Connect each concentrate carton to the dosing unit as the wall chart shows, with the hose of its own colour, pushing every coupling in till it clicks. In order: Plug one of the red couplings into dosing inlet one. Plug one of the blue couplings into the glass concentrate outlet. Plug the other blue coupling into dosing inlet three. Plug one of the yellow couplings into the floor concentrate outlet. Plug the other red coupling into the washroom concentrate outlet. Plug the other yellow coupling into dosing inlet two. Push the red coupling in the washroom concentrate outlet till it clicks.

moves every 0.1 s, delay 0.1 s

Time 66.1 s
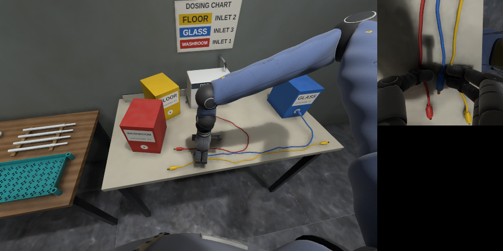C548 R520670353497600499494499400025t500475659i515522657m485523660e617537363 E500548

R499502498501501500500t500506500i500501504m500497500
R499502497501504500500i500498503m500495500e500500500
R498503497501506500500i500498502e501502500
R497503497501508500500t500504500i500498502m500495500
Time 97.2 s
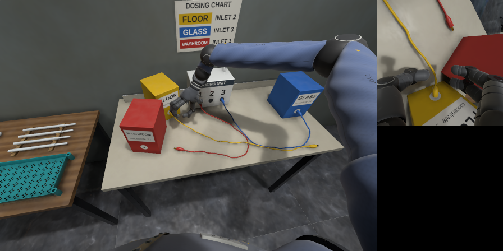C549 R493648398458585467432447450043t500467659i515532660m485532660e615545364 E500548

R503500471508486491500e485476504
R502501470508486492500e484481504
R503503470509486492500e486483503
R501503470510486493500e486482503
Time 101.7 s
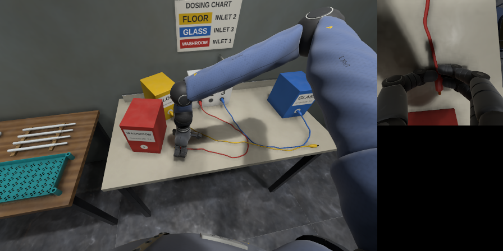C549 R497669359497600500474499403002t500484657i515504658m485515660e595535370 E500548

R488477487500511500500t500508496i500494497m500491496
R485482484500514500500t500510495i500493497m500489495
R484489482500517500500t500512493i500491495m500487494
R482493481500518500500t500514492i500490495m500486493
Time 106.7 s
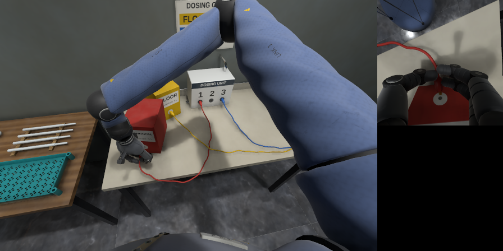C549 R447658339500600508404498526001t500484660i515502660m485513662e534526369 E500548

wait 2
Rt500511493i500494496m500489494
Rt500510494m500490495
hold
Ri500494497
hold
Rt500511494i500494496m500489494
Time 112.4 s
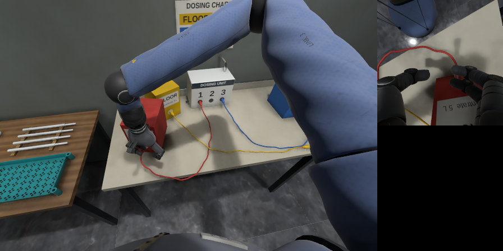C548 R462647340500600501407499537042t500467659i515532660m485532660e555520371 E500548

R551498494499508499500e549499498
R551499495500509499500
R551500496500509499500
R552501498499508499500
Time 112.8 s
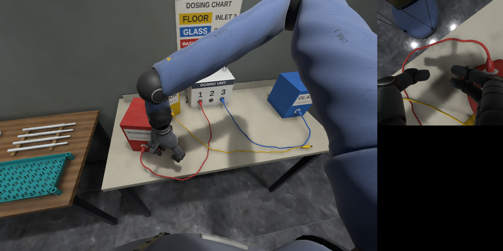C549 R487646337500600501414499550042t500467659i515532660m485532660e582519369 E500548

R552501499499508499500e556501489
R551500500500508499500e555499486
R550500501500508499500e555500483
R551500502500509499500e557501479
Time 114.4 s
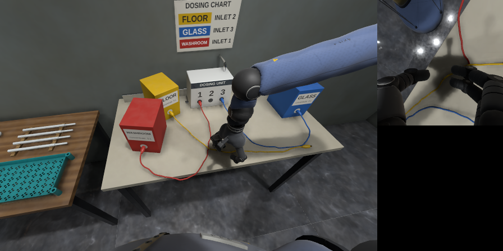C548 R550648342501600501437500578042t500467659i515532660m485532660e647521342 E500548

R550501508500509499500e547509455
R550500508500509499500e544510454
R550499509501509499500e539510454
R550501509501509499500e536511454
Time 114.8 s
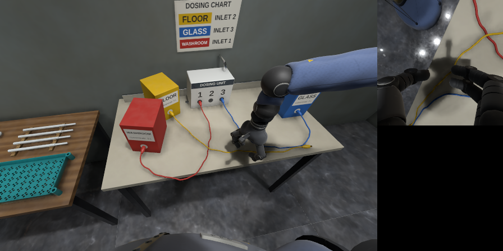C548 R572649346500600500448500585042t500467659i515532660m485532660e668525322 E500548

R550501509500509499500e532512455
R550500509500509499500e529513456
R550500510501509498500e526513458
R550500510501509498500e522513461
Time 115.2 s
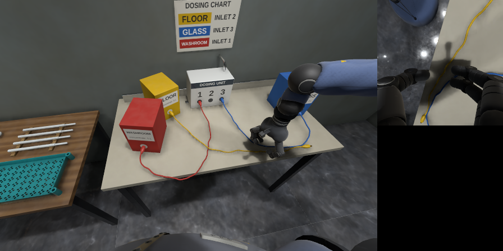C548 R595650350500600500460500592042t500467659i515532660m485532660e683530302 E500548

R550501509500509499500e519511462
R550500510501509499500
R550500510501509498500
R549500510500509498500
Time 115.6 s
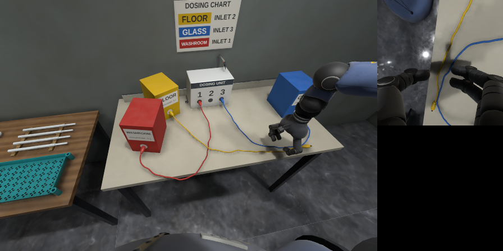C548 R620651356501600500475500597042t500467659i515532660m485532660e693536282 E500548

R549502511500509499500
R550503510501509499500e507508478
R549503509501509498500
R547504510501508498500
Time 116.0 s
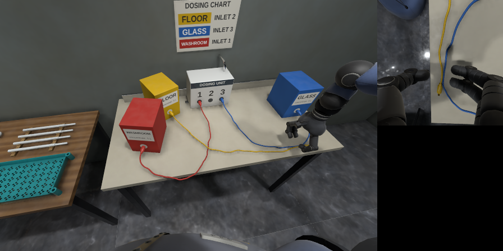C548 R640653360501600500487500599042t500467659i515532660m485532660e696539274 E500548

R542508508500507499500
R534509507501506499500
R524511505501504499500
R514513502501503499500
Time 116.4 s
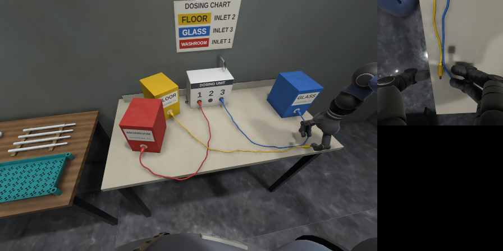C548 R660657364501600500499500600042t500467659i515532660m485532660e697543268 E500548

R506508501
hold
R499498499500500499500
hold
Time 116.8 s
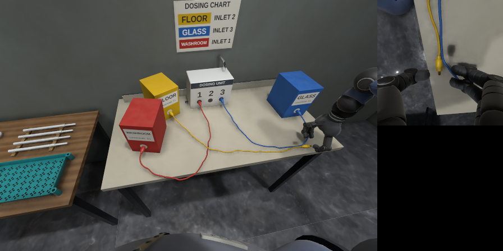C548 R663661364502600500501500600042t500467659i515532660m485532660e697544268 E500548

R498498500501500499500
R492499504505499500500
R485499507509498501500
R481500509511498501500
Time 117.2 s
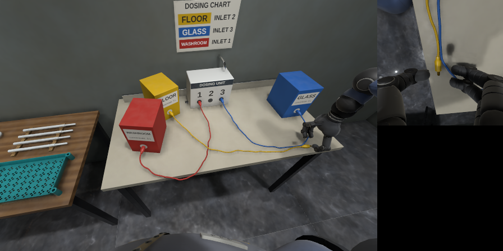C548 R661661366502600505500495600042t500467659i515532660m485532660e698545266 E500548

R481502509511499501500
R484505507508500501500
R489507505505500501500
R495507502
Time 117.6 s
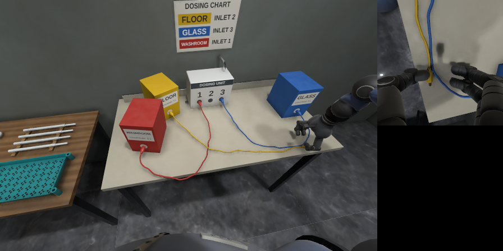C548 R654662370502599517499483599042t500467659i515532660m485532660e699547264 E500548

R499506500
R503503500501500500500
R506500500
R510498500
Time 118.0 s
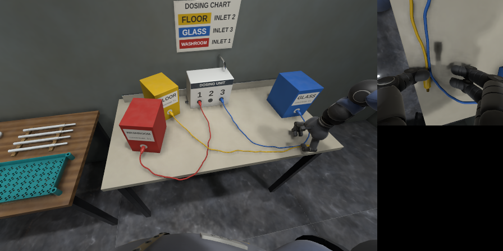C548 R654666371501598519499481598042t500467659i515532660m485532660e699548263 E500548

R515498500
R518498500
R520498501
R520498502
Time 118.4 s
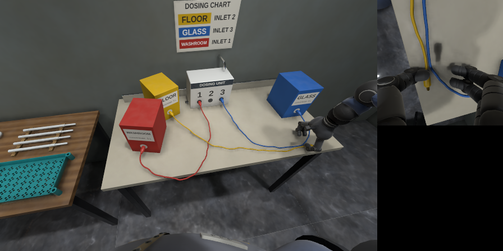C548 R662665371501598519499481598042t500467659i515532660m485532660e699549260 E500548

R519499501
R515499501t500500499
R511497500
R506494500500500500500t500499500
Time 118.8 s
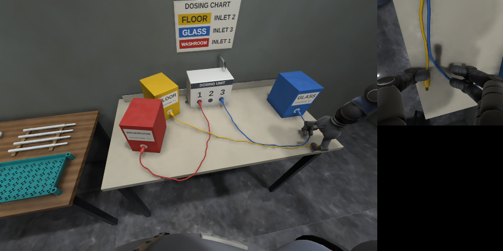C548 R669666372501598519499481598042t500467659i515532660m485532660e700549258 E500548

R501491498498500500500
R498492492494500499500
R497496487490500498500
R498499485489500498500
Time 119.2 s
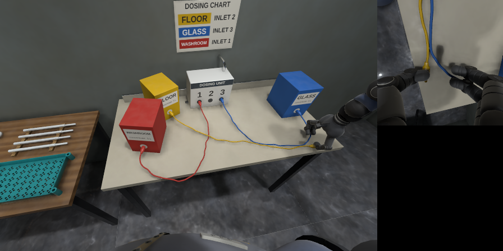C548 R670663370501599513499487599042t500467658i515532660m485532660e699548262 E500548

R499501485489500499500
R499501490493500499500
R499499496497500499500
hold
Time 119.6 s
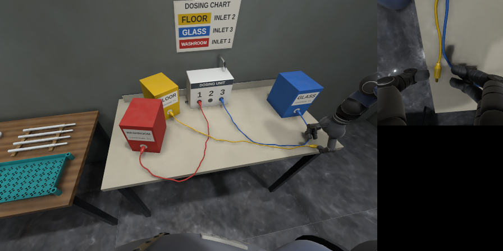C548 R670664365503600501498499600042t500467658i515532660m485532660e698547266 E500548

hold
hold
hold
R506500497500503500500t500506500i500495500m500495499
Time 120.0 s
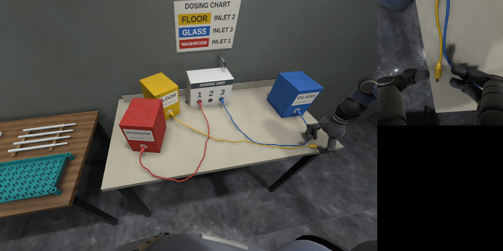C548 R670664365503600500498500600042t500467658i515532660m485532660e698547267 E500548

R512501494500506500500
R515504494500507500500m500495500
R514506497500507500500t500503500i500496500m500496500
R510508499t500499500i500499500m500499500
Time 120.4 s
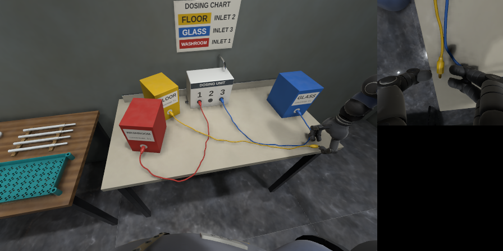C548 R675665363503600500506500600033t500472658i515527660m485527660e698548264 E500548

R506508499t500505497i500494498m500495498
R501506499t500500499i500499500m500499500
R497504499t500506498i500494498m500494498e499498503
R492501499t500499502i500501501m500501501e499498505
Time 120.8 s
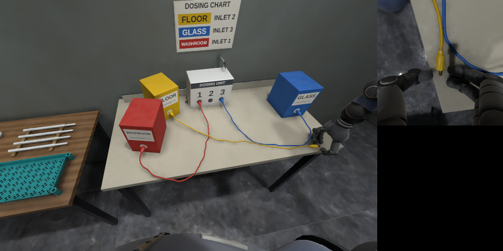C548 R678670363503600499509500600026t500475657i515523659m485524659e698548265 E500548

R487499500e499500505
R483499499e499499505
R482499499i500502501e499498505
R482498499
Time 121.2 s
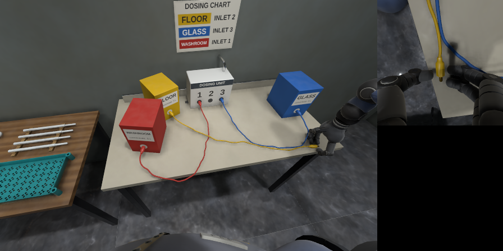C548 R673670363503600500509500600027t500474659i515523660m485524660e698548266 E500548

R482498499
R484498499
R486498499
R491498500
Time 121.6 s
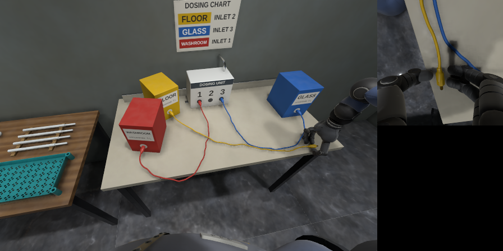C548 R666670363503600500509500600028t500474659i515524660m485524660e697547269 E500548

hold
R502499500
R505499500
R504499500
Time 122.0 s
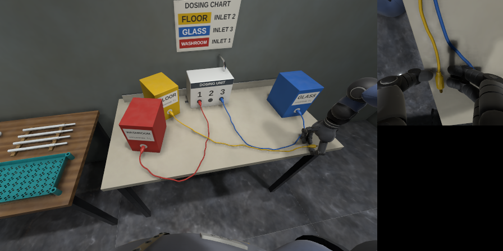C548 R665670364503600500509500600028t500474659i515524660m485524660e697546270 E500548

hold
hold
hold
R494499498500496500500t500506500i500496500m500495500
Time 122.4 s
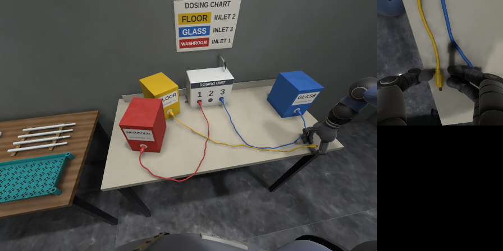C548 R666670364503600500509500600027t500474659i515524660m485524660e697547269 E500548

R490500497500492500500
R492500497500492500500i500496500
R495500498t500503500i500496501m500495500
R497500498500498500500t500502500i500496501m500495500
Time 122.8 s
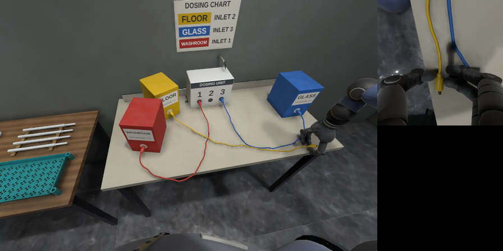C548 R663670363503600500500500600017t500480658i515520659m485520660e697547270 E500548

Rt500502500i500496501
Rt500503500i500496500m500495500
Rt500503500i500496500m500499500
Rt500498500i500496501m500501500
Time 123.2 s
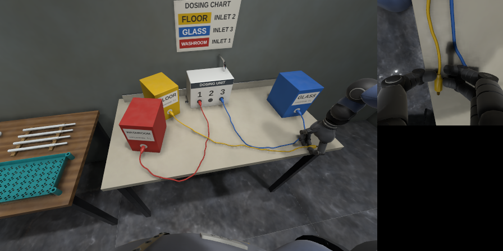C548 R663670363502600500499500600010t500482658i515515659m485515660e697547269 E500548

Ri500496501m500501500
R499500499i500496501
Ri500496500
Ri500496500
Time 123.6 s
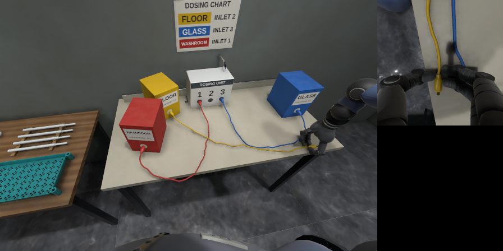C548 R663670363502600500499500600010t500480658i515510659m485516660e697547270 E500548

Ri500496500
Ri500496501
Ri500496501
Ri500496500
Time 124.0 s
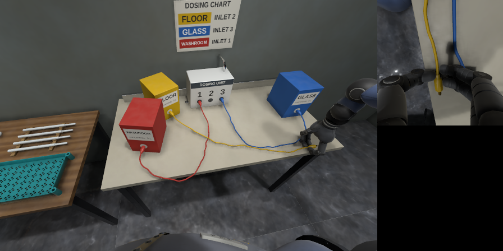C548 R663670363502600500499500600009t500480658i515506660m485516660e697547270 E500548

Rt500506499i500498499m500497499
Rt500513495i500494496m500491496
R499499498t500518490i500489492m500486493
R498492499t500518489i500487492m500485492
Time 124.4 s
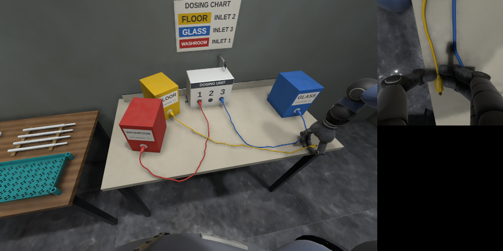C548 R663670363502600500499500600004t500483658i515505659m485515660e697547270 E500548

R496484501
R492476505500498500500t500515492i500489494m500486493
R488471509500497500500t500512494i500491496m500489495e497490509
R481468513500495499500t500509496i500493497m500491497
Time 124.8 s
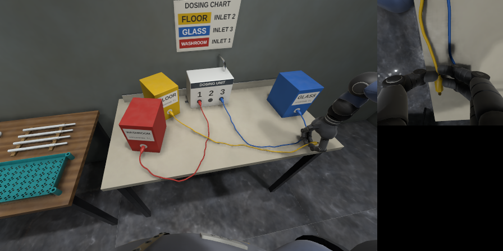C548 R660661365502600501496500600002t500485658i515504659m485515660e697544270 E500548

R475465517500493499500t500507497i500495498m500492497
R470465520500491500500t500509496i500494497m500491496
R468467522500491500500t500508496
R466468524501490500500
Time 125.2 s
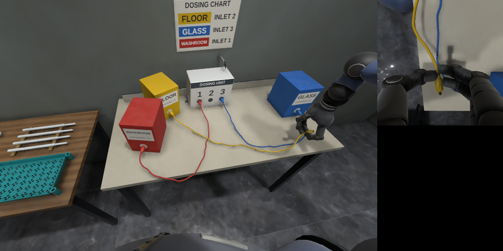C548 R650649373503600501485499599003t500484658i515504660m485515660e695539277 E500548

R464469524501489500500t500509495i500493496e486480531
R463470524501488500500m500491496e484473531
R463471524501487500500i500494496e481471532
R463472524500486501500t500508496e481475530
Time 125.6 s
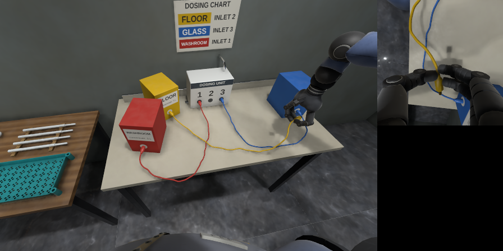C548 R635637384503600504469498595003t500484658i515504660m485515660e688530290 E500548

R462473525501485501500e480481530
R461476524501485500500e480482529
R460478523501484501500e475472529
R460481522501483501500e475473527
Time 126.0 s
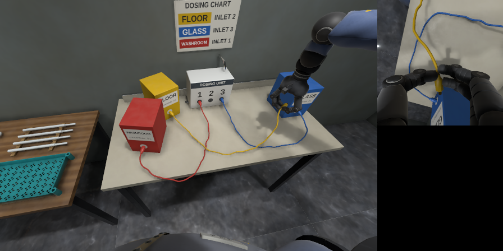C548 R616625396501600505445497583003t500484658i515504660m485515661e676516307 E500548

R460485520502482501500t500509495i500493496e478485525
R461491517502482501500t500511494i500491495m500489495e480491523
R462496516502483501500t500513493i500490494m500488494
R461500515501483501500t500514492i500489493m500487493
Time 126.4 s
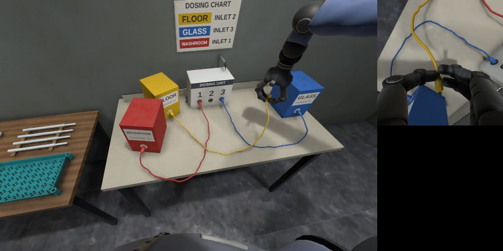C548 R601621403500600507427495568002t500484658i515504660m485515661e669510315 E500548

R460504514501482501500t500516491i500488492m500485492
R459510512501482501500t500515491
R458514511501483502500t500515491i500487492
R456517510501483502500t500517489i500486491m500484491
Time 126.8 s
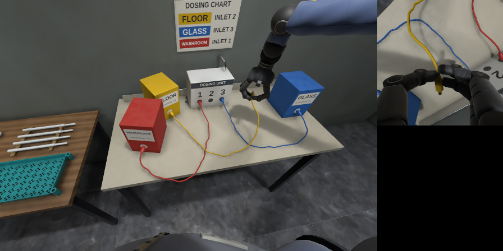C549 R584624410497600507411494546001t500485658i515504660m485515660e659509327 E500548

R456520510502484502500t500517490
R456524509502485502500
R456525509501486502500
R458527511501487501500e471514527
